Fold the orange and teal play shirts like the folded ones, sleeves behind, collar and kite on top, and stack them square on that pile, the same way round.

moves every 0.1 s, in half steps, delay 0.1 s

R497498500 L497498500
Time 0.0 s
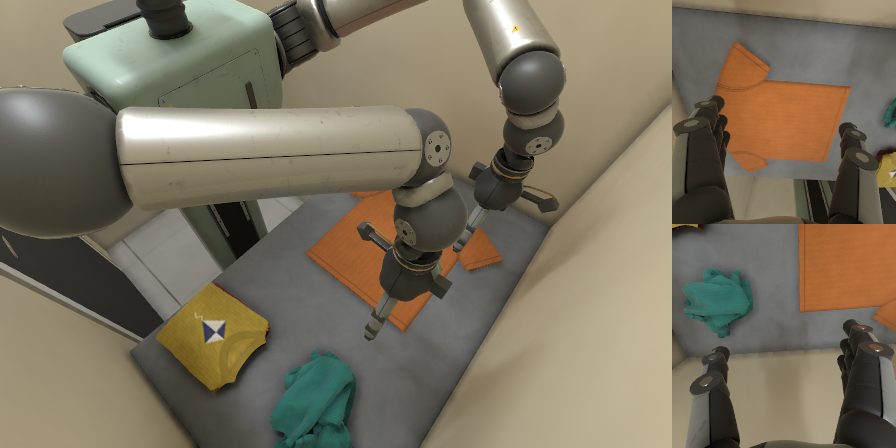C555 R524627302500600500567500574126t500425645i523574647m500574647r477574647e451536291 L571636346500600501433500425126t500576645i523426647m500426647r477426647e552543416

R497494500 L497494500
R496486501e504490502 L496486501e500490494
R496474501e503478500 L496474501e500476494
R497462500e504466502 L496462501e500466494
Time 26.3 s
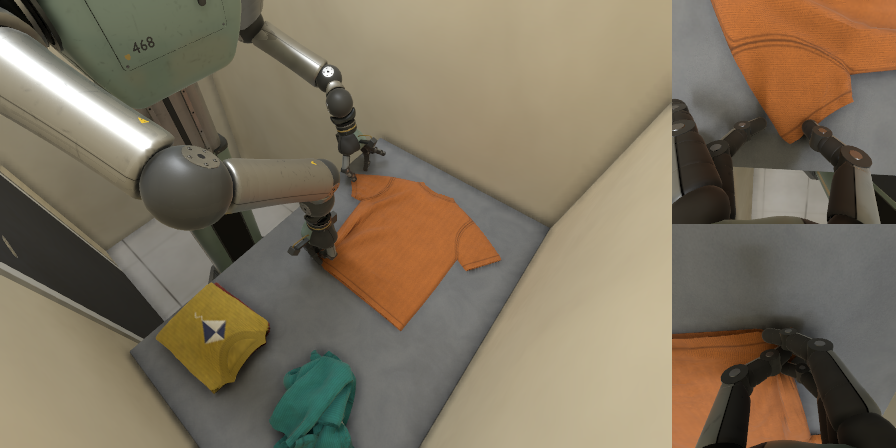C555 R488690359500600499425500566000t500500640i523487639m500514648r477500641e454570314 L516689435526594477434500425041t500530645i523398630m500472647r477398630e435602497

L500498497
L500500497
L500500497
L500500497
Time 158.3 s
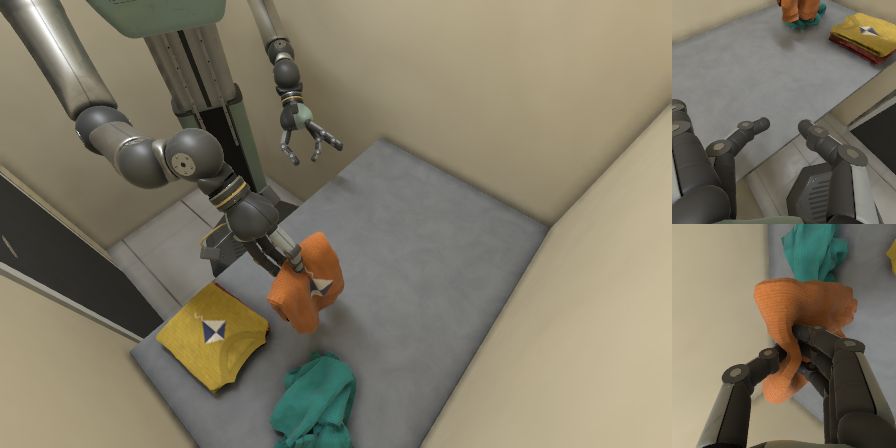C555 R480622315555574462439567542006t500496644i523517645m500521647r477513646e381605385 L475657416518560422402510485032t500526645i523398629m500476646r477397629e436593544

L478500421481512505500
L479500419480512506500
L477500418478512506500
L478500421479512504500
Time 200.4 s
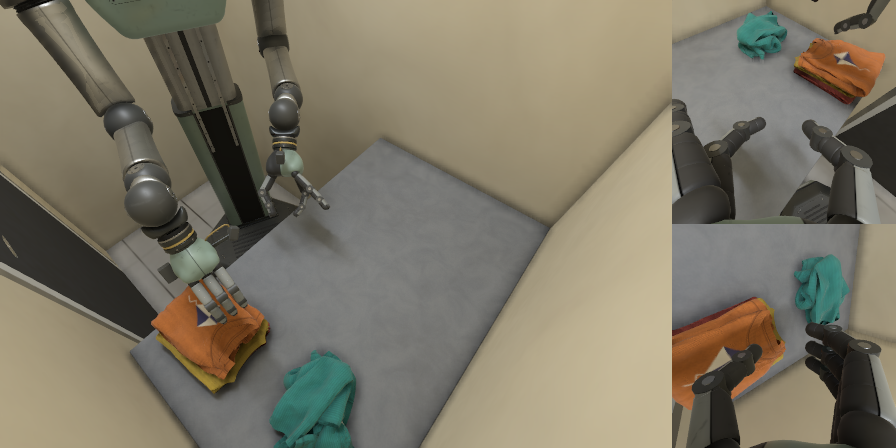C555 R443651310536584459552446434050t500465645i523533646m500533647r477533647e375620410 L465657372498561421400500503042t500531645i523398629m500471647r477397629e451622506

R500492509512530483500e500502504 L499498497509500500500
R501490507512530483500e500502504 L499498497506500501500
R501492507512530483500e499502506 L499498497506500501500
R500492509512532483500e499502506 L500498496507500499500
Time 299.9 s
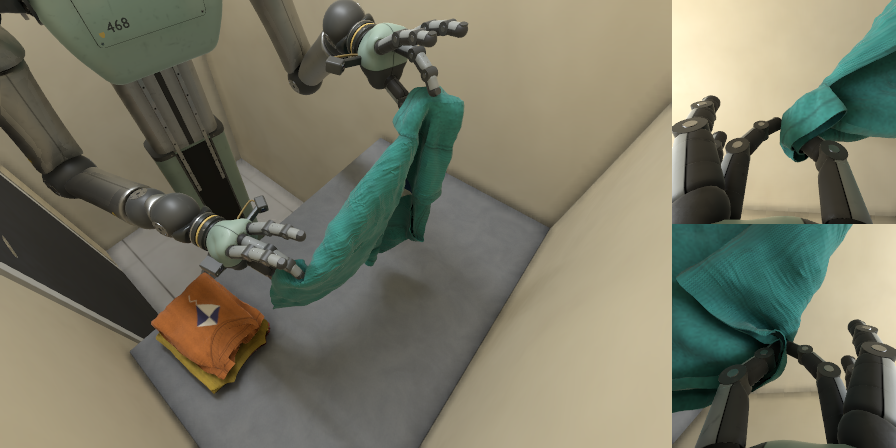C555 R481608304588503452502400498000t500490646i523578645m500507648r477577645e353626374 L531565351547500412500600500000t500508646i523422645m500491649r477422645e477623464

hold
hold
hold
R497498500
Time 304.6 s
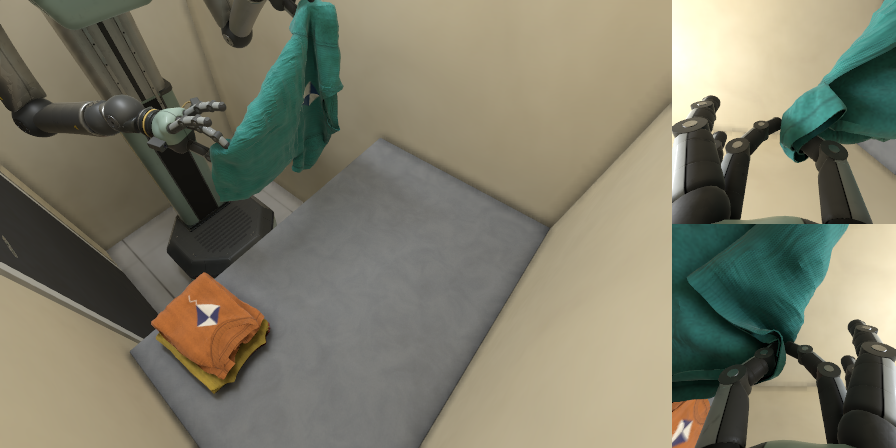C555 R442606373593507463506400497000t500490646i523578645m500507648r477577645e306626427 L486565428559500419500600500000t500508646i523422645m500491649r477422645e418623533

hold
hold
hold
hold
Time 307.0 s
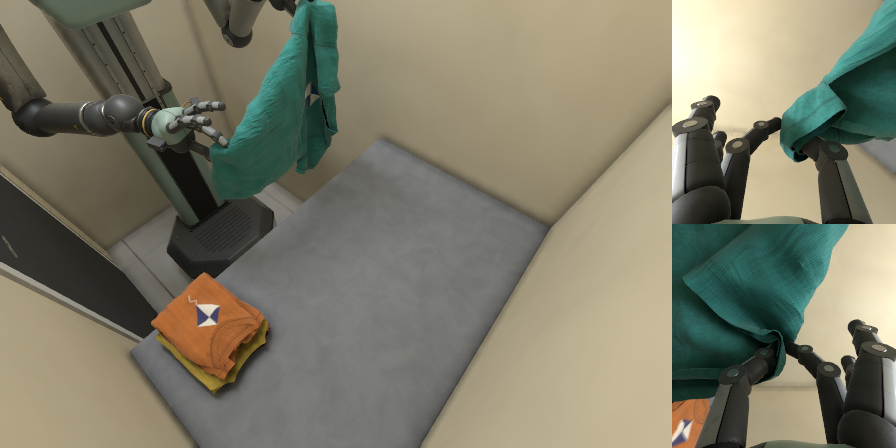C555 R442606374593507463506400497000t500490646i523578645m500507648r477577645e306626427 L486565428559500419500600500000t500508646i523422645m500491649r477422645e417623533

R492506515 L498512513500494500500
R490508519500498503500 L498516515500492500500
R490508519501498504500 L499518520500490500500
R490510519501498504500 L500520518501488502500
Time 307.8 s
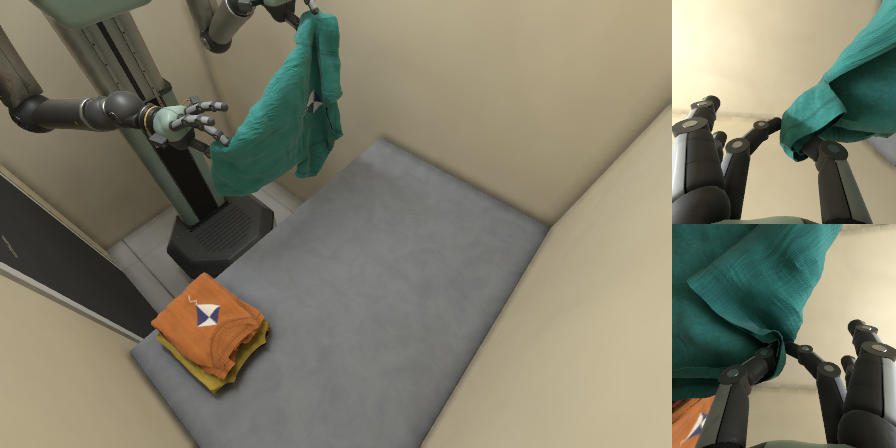C555 R439611381593513465512401495000t500490646i523578645m500507648r477577645e303625431 L487574434569502428499600502000t500508646i523422645m500491649r477422645e400626530

R495518515502498506500 L500528516504490507500
R496520514501498507500 L500528516505490506500
R496522514502498509500 L500532516507490508500
R496522514504498507500 L500530516507490508500
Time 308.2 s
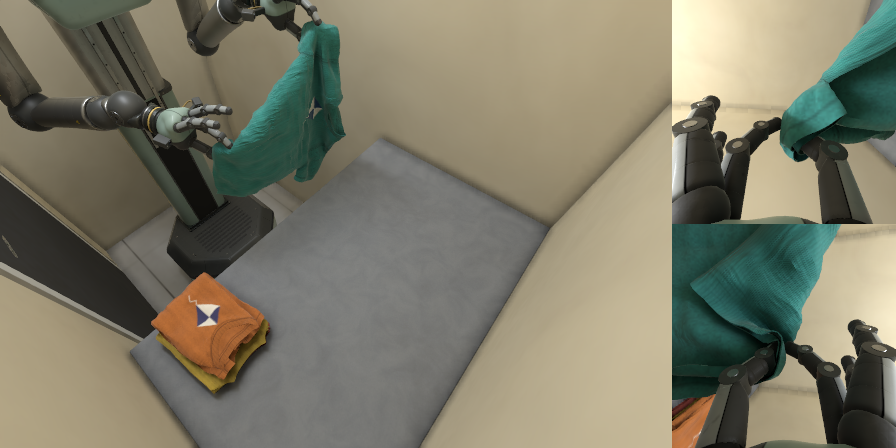C555 R439616384592518466517402494000t500490646i523578645m500507648r477577645e302625432 L488580437574508434494600505000t500508646i523422645m500491649r477422645e390626527

R496522514504498507500 L501530513507490508500
R496524511501500507500 L501530513507490508500
R498524510501500507500 L501530513505490506500
R498524510502498506500 L501528510505492506500
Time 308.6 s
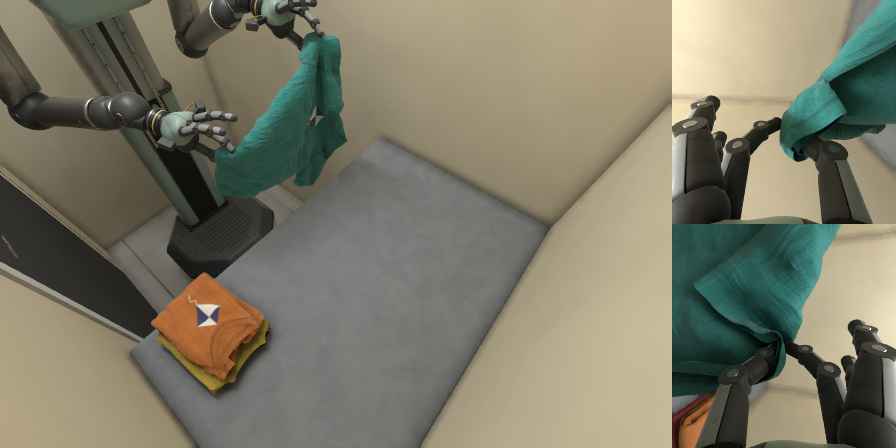C555 R439621386592523467522403492000t500490646i523578645m500507648r477577645e301625433 L488587440578515440488599509000t500508646i523422645m500491649r477422645e382626522

R499524508502498506500 L499528508504492507500
R498524507502498506500 L499526508504492507500e482496486
R500520506502498506500 L501526507505492506500e492498494
R500518506502500506500 L500522506504494505500e499500498
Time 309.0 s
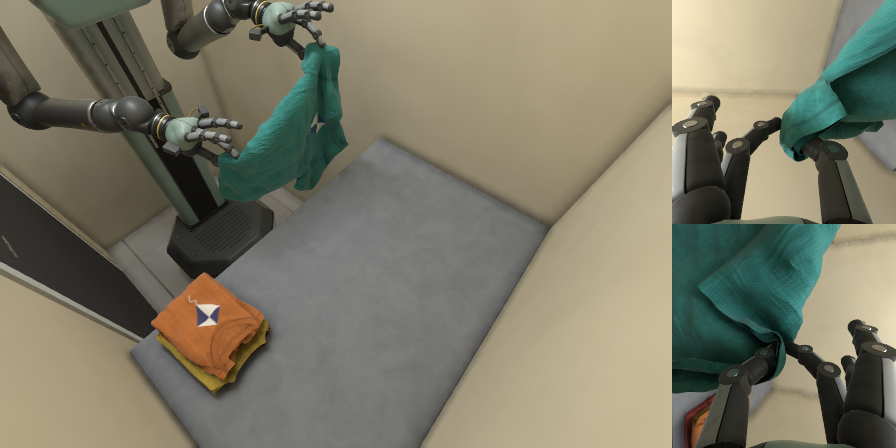C555 R439627388591528469527404491000t500490646i523578645m500507648r477577645e301625433 L489594442581521445482598512000t500508646i523422645m500491649r477422645e377624519

R501516504501500504500 L500518506503494503500e499500498
R500510503 L500512506503496503500e499500498
R498502501 Le500500497
hold
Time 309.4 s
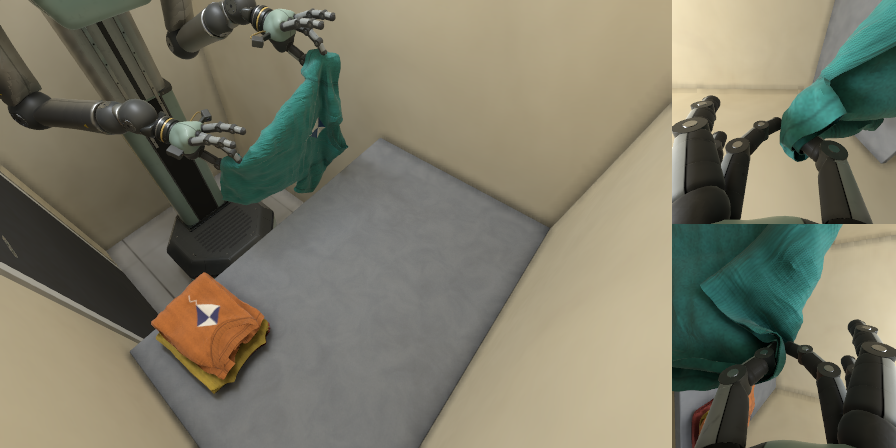C555 R439630388590531470529405490000t500490646i523578645m500507648r477577645e301625433 L489598443582524448479597513000t500508646i523422645m500491649r477422645e377624519

hold
hold
hold
L500498503
R500498503
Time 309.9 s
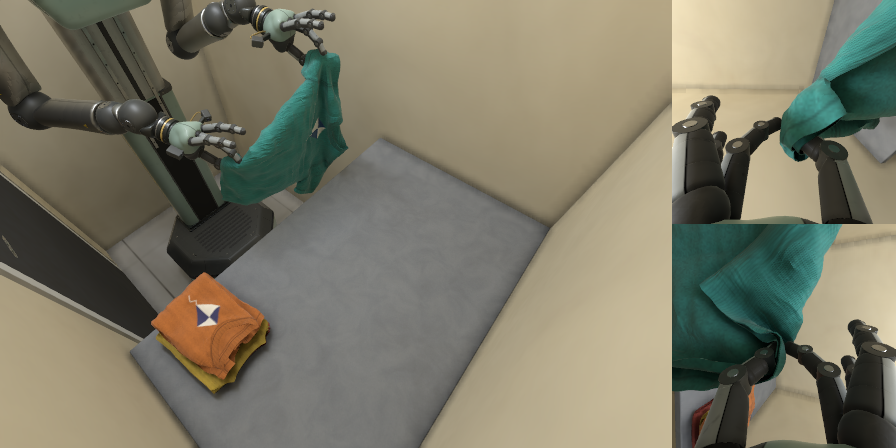C555 R439630388590531470529405490000t500490646i523578645m500507648r477577645e301625433 L489598443582525448479597513000t500508646i523422645m500491649r477422645e377624518

L500498503
hold
hold
hold
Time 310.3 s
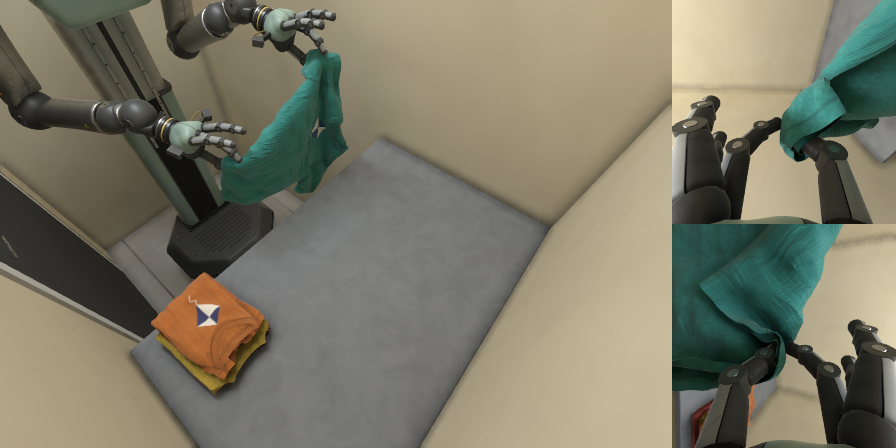C555 R439630388590531470529405490000t500490646i523578645m500507648r477577645e301625434 L489598443582525448479597513000t500508646i523422645m500491649r477422645e377624519

hold
L498498501
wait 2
L498498501
R499496498 L500500500
R499494496 L502506499
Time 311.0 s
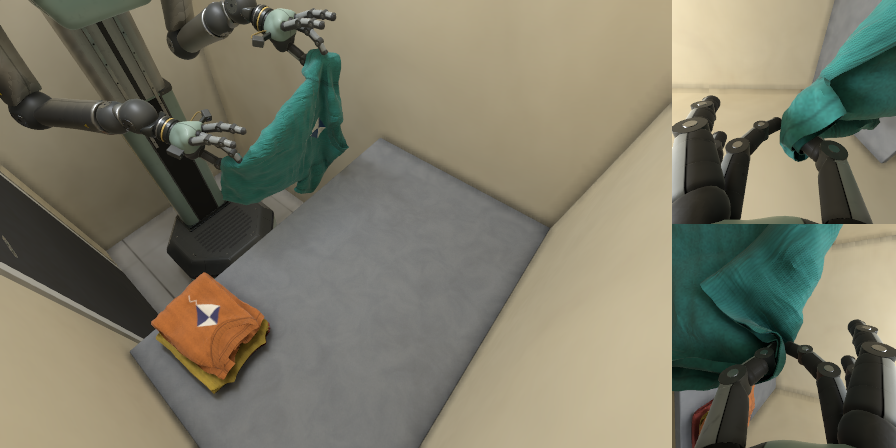C555 R439630388590531470529405490000t500490646i523578645m500507648r477577645e301625434 L489598443582525448479597513000t500508646i523422645m500491649r477422645e377624518

R501490492 L503512497501498502500
R499490490 L506516498501498504500e510502496
R501488489 L507516496501498504500e520504504
R501488489 L507520496504498505500e522506504
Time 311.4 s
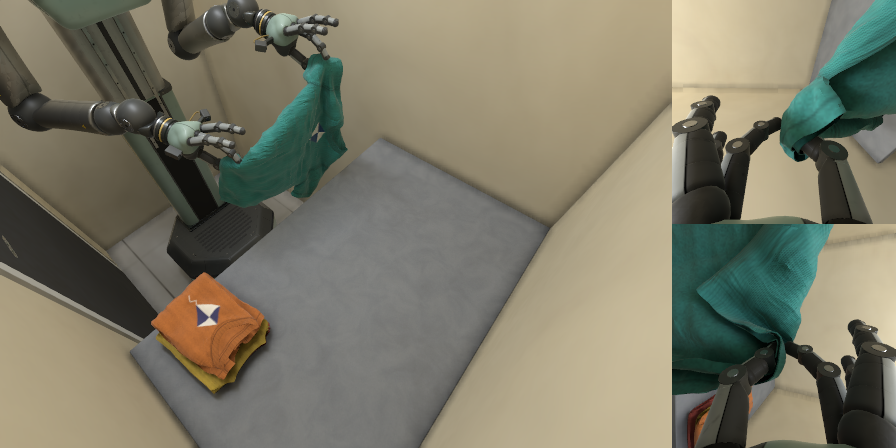C555 R439628386590531470529405490000t500490646i523578645m500507648r477577645e302625432 L490601442582527449477596514000t500508646i523422645m500491649r477422645e378625518

R501488489 L507520496504498505500e518504500
R501488489 L509518495501498504500e512502492
R499486487 L506520495501496504500e506500489
R499488487500500503500 L506518495503496503500e505500488
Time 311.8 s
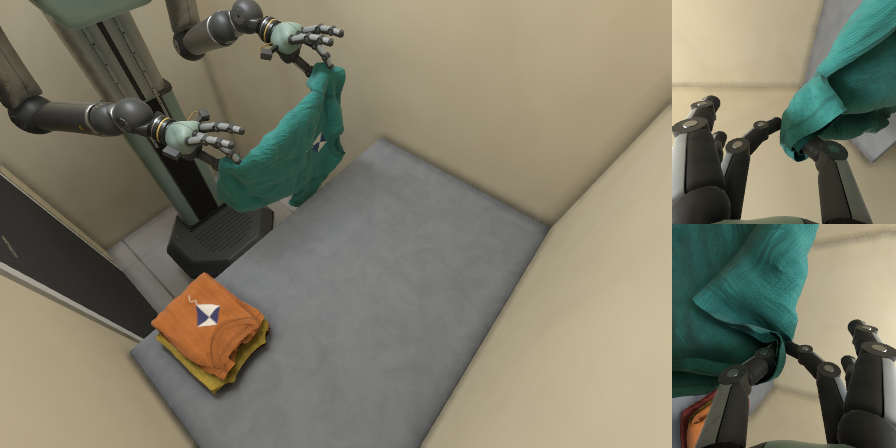C555 R440626383590531470529405490000t500490646i523578645m500507648r477577645e303625429 L493605441582530451474595515000t500508646i523422645m500491649r477422645e382625518

R501490489 L507516496503498503500e504500486
R501490492 L506514498501498504500e502500487
R500492494 L503510497
R499494498 L500504500501500502500
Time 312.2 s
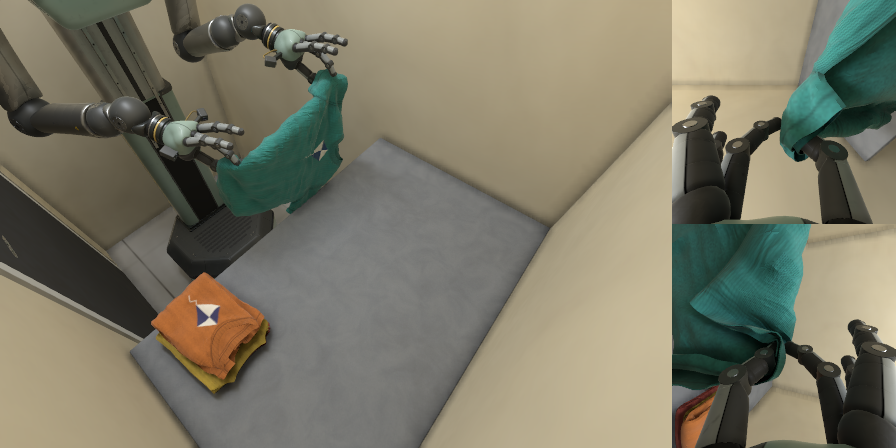C555 R440624381590532470530405490000t500490646i523578645m500507648r477577645e304626427 L494609439582533453471594516000t500508646i523422645m500491649r477422645e382625516

hold
hold
hold
hold
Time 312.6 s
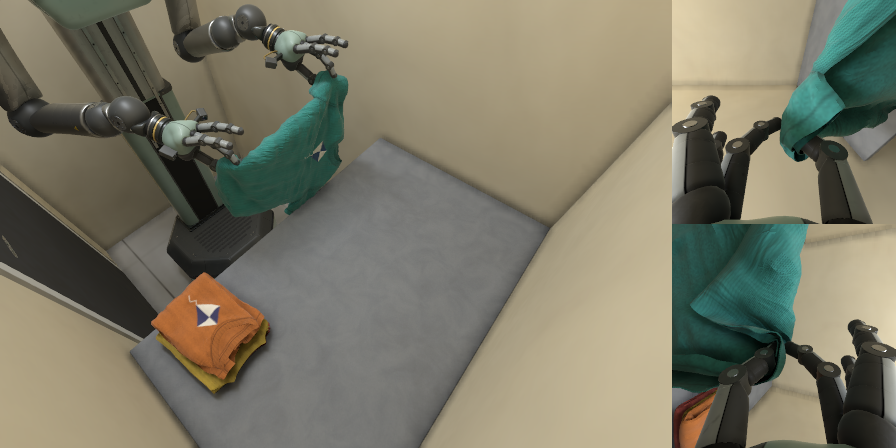C555 R440624380590532470530405490000t500490646i523578645m500507648r477577645e304625426 L494610439582534453471594517000t500508646i523422645m500491649r477422645e383625516

hold
hold
R506504495 L508504493
R514510485501500502500 L517510486501500502500
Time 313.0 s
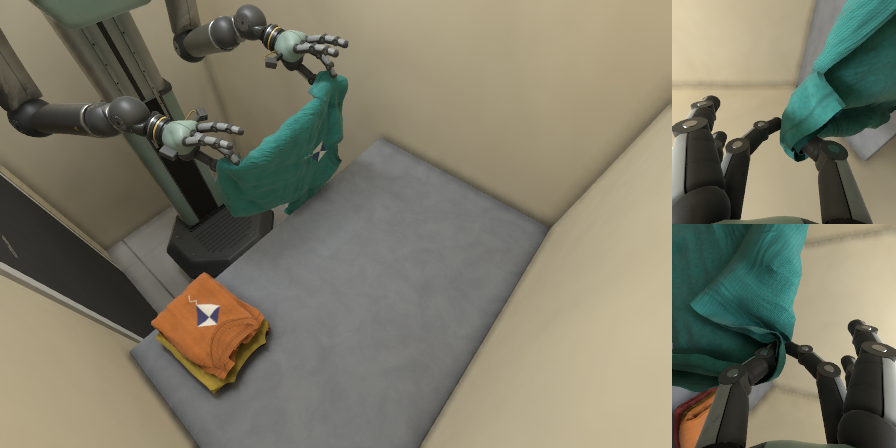C555 R440624380590532470530405490000t500490646i523578645m500507648r477577645e304625426 L494610439582534453471594517000t500508646i523422645m500491649r477422645e383625515

R520514480501500504500 L523516480
R523516477502500506500 L524518476500500503500
R523518477502500506500 L524518476501500504500
R521520479501500504500 L523518475
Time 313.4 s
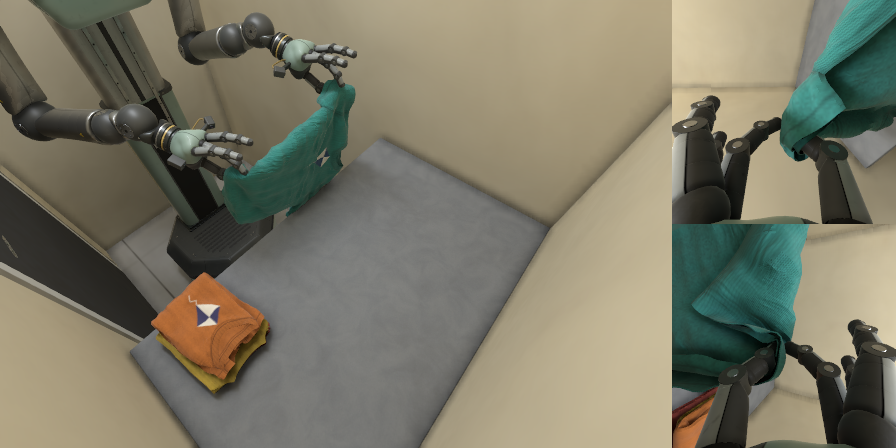C555 R445627375589535470533406489000t500490646i523578645m500507648r477577645e309626423 L500614434581536454469593517000t500508646i523422645m500491649r477422645e387626512

R520522477501502504500 L524520473501502502500
R521524476502502506500 L526522472503502503500
R524524473502500506500 L526524469
R524526473502500506500 L528526468501500504500
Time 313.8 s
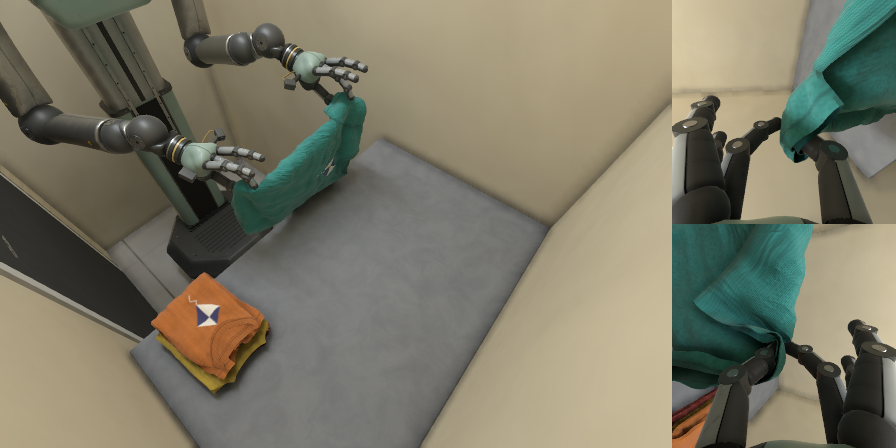C555 R450633370587539470536408487000t500490646i523578645m500507648r477577645e315626419 L505619428580538454467592519000t500508646i523422645m500491649r477422645e393626508

R522530473502502506500 L528528468501500504500
R520530474502502506500 L525528470503502503500
R519530476501500507500 L523528469503502503500
R517530477502500509500 L523528469501502504500
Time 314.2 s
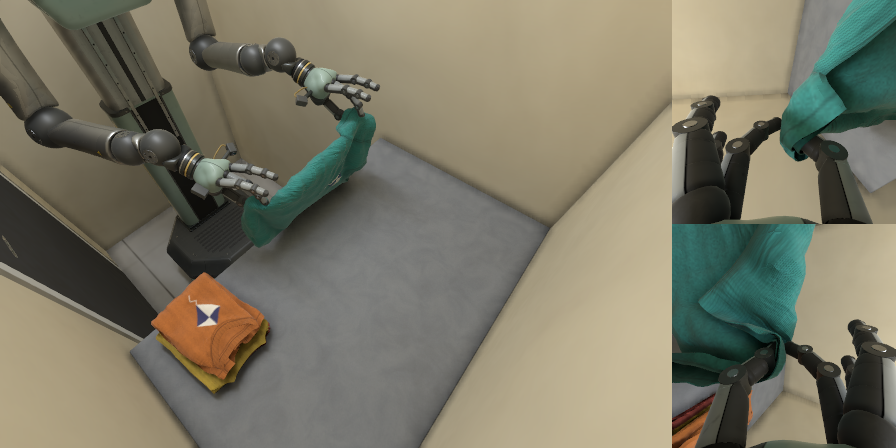C555 R456640364585543470540410485000t500490646i523578645m500507648r477577645e322625415 L511626420579541454465591521000t500508646i523422645m500491649r477422645e399625502

R517532477504502507500 L522530470501502504500
R516532476502502506500 L520530469504502505500
R514534477501500507500 L519530470504502505500
R513532478501500507500 L517530471501502504500
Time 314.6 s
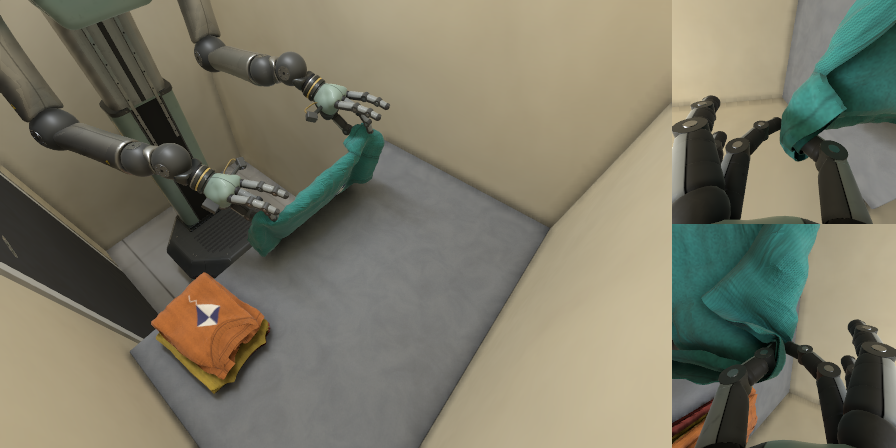C555 R459647358583548470545412483000t500490646i523578645m500507648r477577645e327624412 L517632413577545454462590523000t500508646i523422645m500491649r477422645e404623497

R511532479502502506500 L516530473501502504500
R508532482502502506500 L513526473503502503500
R508530482502500506500 L512526474503502503500
R507528483502500506500 L511524477501500504500
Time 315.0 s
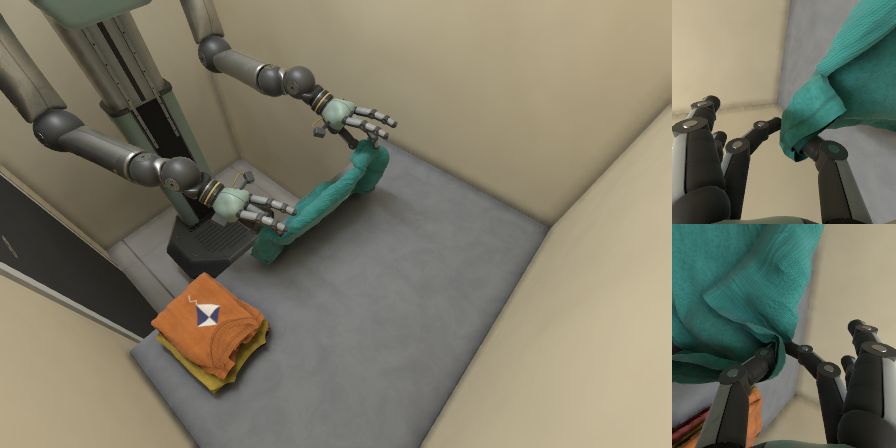C555 R462655354580552471549415482000t500490646i523578645m500507648r477577645e332622409 L520639407575547453460588525000t500508646i523422645m500491649r477422645e409621493

R505526485501500504500 L511522479501500504500
R504524489501500504500 L508520482503502503500
R500512494 L502510490
hold
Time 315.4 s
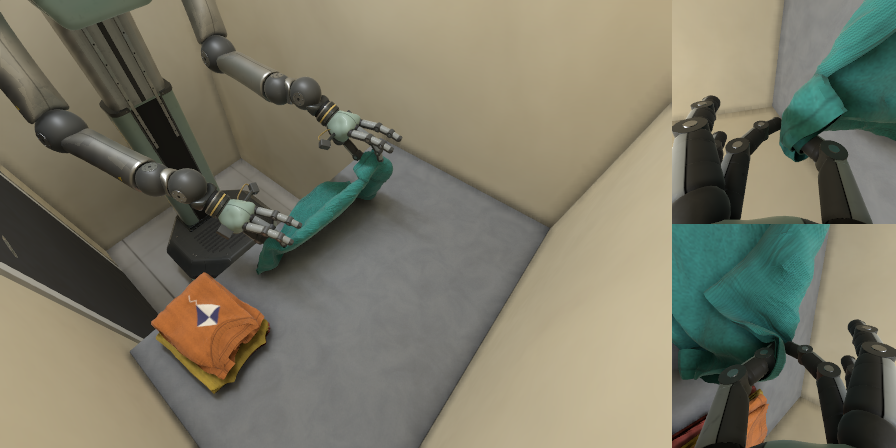C555 R464661350578555472552417481000t500490646i523578645m500507648r477577645e336621406 L523645402573550454458587527000t500508646i523422645m500491649r477422645e413619489

L497498503
hold
hold
hold
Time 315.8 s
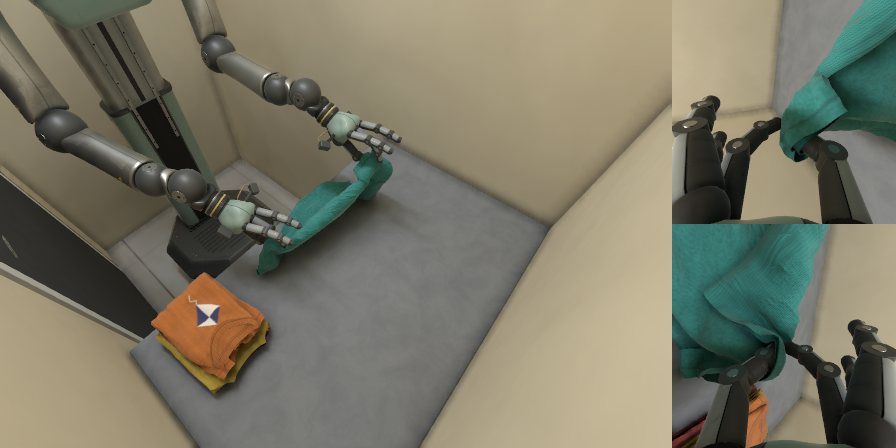C555 R463661350578555472552417481000t500490646i523578645m500507648r477577645e336620406 L522645402573550453458587527000t500508646i523422645m500491649r477422645e413619488

hold
R497504505501500502500 L502500499
R495512510500502503500 L503502495
R493518514501502504500 L506504492
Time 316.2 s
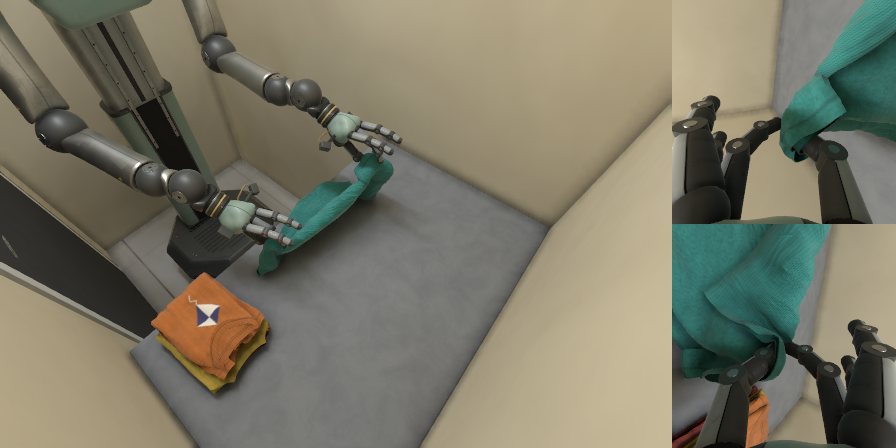C555 R463662351578556472553417480000t500490646i523578645m500507648r477577645e336620406 L523645401573550453458587527000t500508646i523422645m500491649r477422645e413619488

R493518517501500504500 L506504489
R492520515501500504500 L506506489
R490522516502500506500 L508508488
R492522518502500506500 L508506488
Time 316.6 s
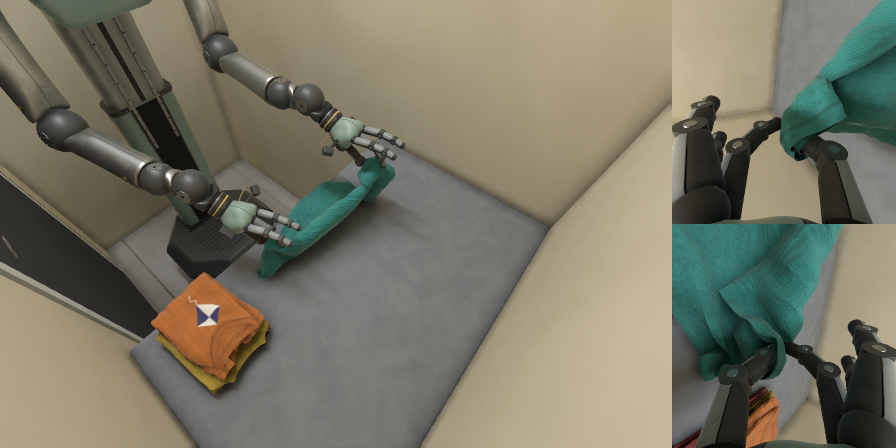C555 R462667354575559472555419479000t500490646i523578645m500507648r477577645e336621407 L525647399573550453458587527000t500508646i523422645m500491649r477422645e415618486

R493524517501500504500 L505506488
R493524517500500506500 L506506489
R492520515500500506500 L506504489
R491516514501500504500 L505504490
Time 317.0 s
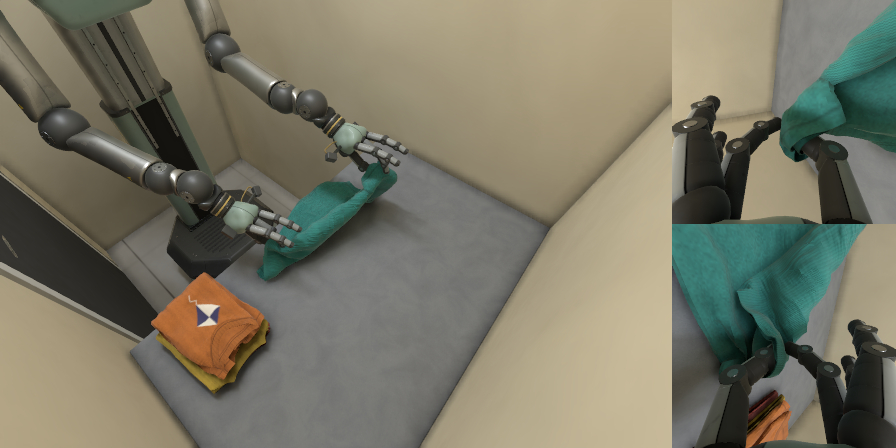C555 R461672357573562472559422478000t500490646i523578645m500507648r477577645e336622409 L526649395573550453458587527000t500508646i523422645m500491649r477422645e418616484

R492514512503500503500 L505504493
R497508508
hold
L498498501
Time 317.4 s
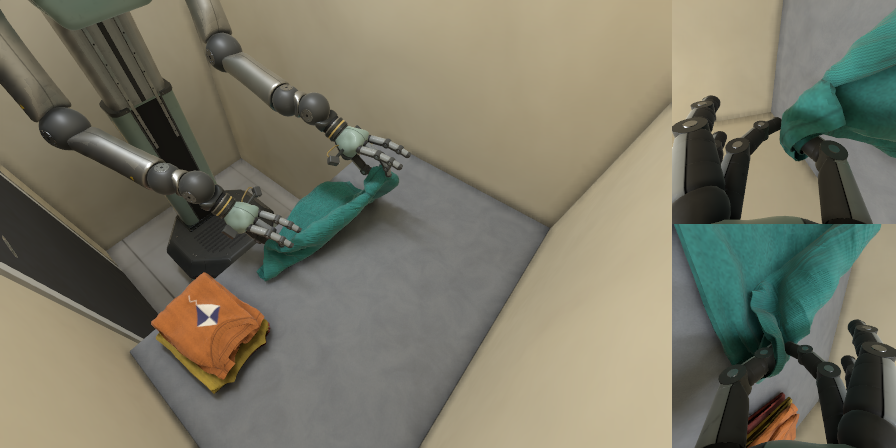C555 R460675359572564473560423477000t500490646i523578645m500507648r477577645e335622410 L527650394573550453458587527000t500508646i523422645m500491649r477422645e419615482

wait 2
B502500500
B508500500
B518500500
B528500499
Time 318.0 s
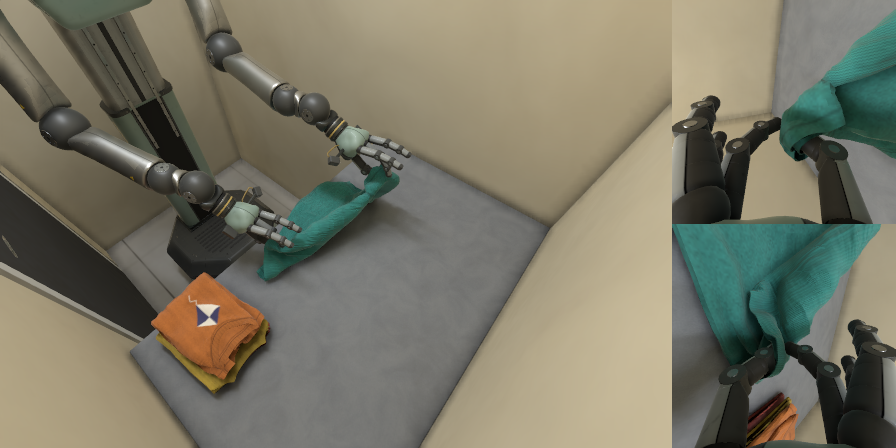C555 R460675358572564473560423478000t500490646i523578645m500507648r477577645e336622409 L528649393573550453458587527000t500508646i523422645m500491649r477422645e420615481

B536500499
B543500499
B547500499
B551500498
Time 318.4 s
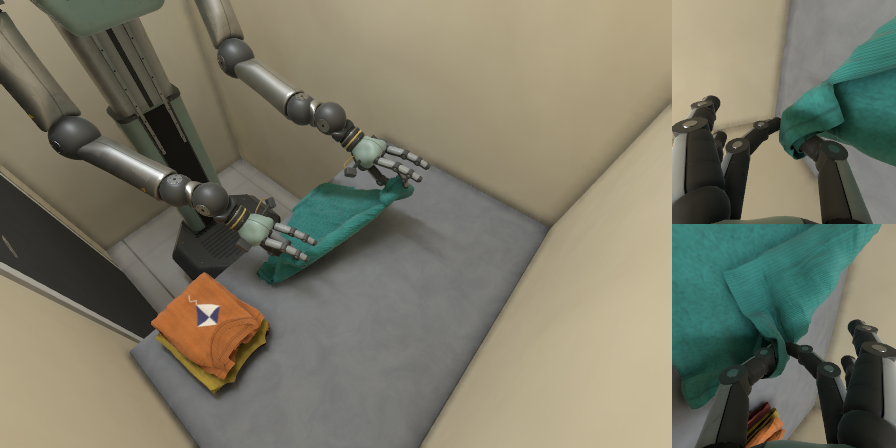C555 R471675348572564473560423477000t500490646i523578645m500507648r477577645e348622399 L539650383573550453458587527000t500508646i523422645m500491649r477422645e431615471

B552499499
B552499499
B550500499
B545500499
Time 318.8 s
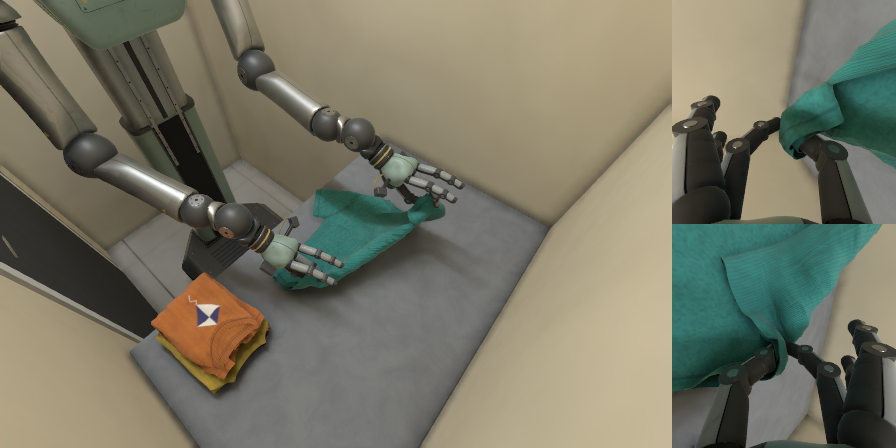C555 R487675332572564473560423477000t500490646i523578645m500507648r477577645e363622384 L555650367573550453458587527000t500508646i523422645m500491649r477422645e448615456

B541500499
B534500499
L496496504 B525500499
B516500500
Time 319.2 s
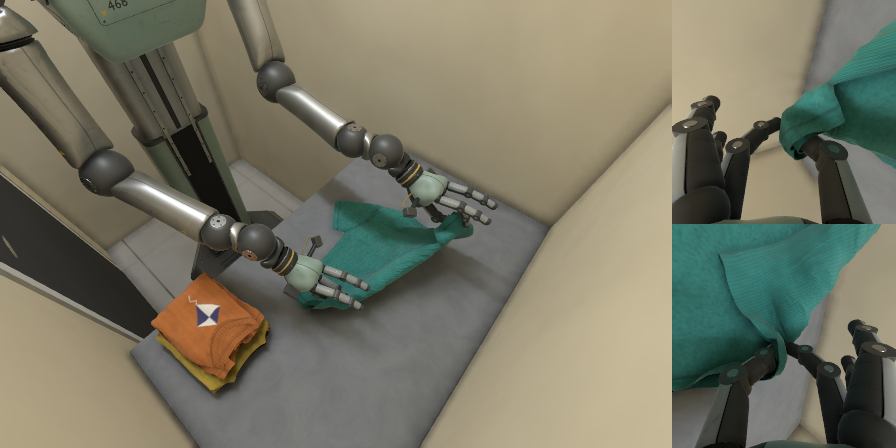C555 R500676319571564472560423477000t500490646i523578645m500507648r477577645e376622372 L568650354572550453458586528000t500508646i523422645m500491649r477422645e460615444

B507500500
hold
hold
hold
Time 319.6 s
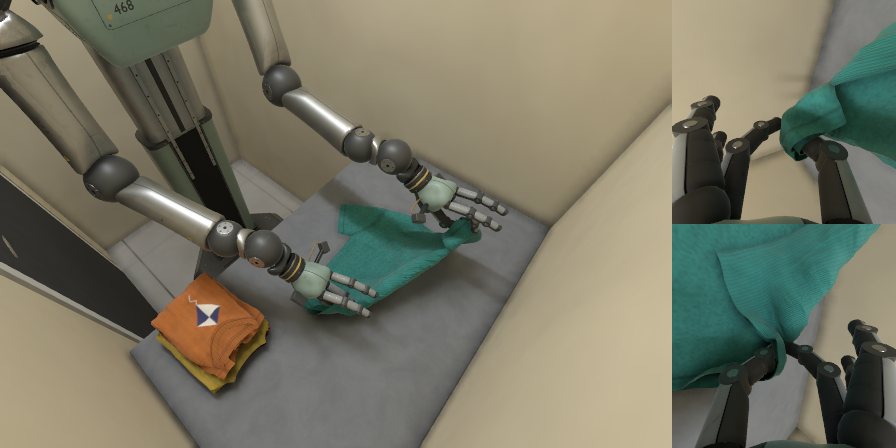C555 R503675317572564472560423477000t500490646i523578645m500507648r477577645e379622369 L571650351573550453458587527000t500508646i523422645m500491649r477422645e463615441

hold
hold
hold
hold
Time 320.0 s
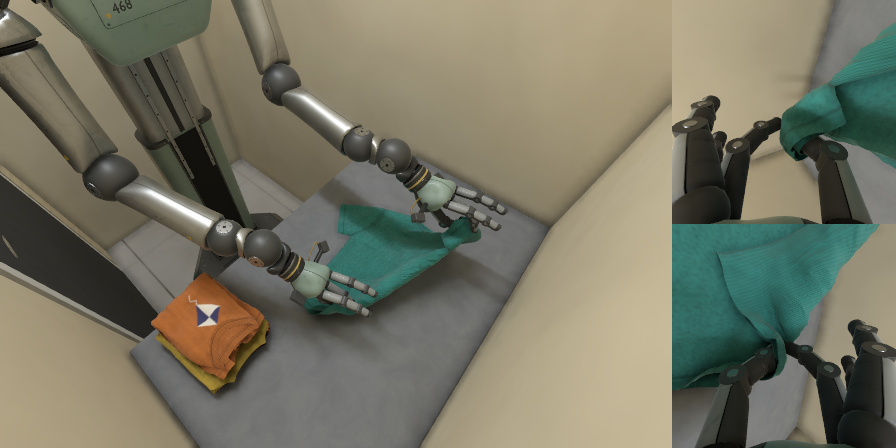C555 R503675317572564472560423477000t500490646i523578645m500507648r477577645e379622369 L571650351573550453458587527000t500508646i523422645m500491649r477422645e464615440

hold
hold
hold
hold
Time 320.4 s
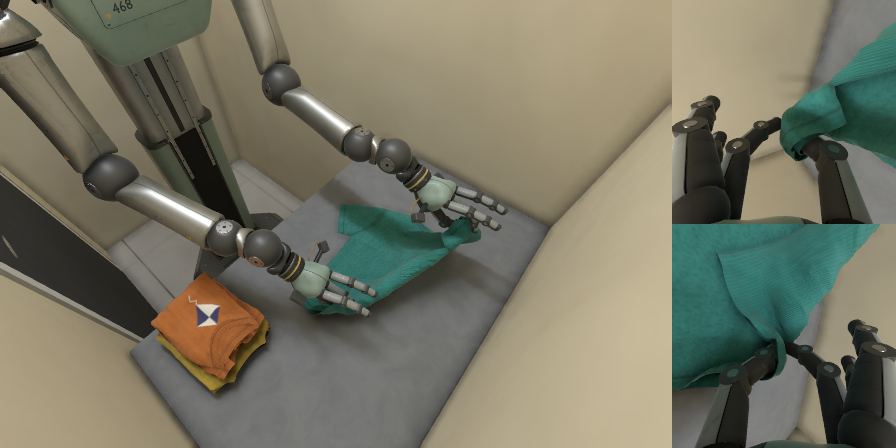C555 R503675317572564472560423477000t500490646i523578645m500507648r477577645e379622369 L571650351573550453458587527000t500508646i523422645m500491649r477422645e464615440

hold
hold
hold
R497498503 L496498504 B501500500
R494498505 L494498505 B503500500
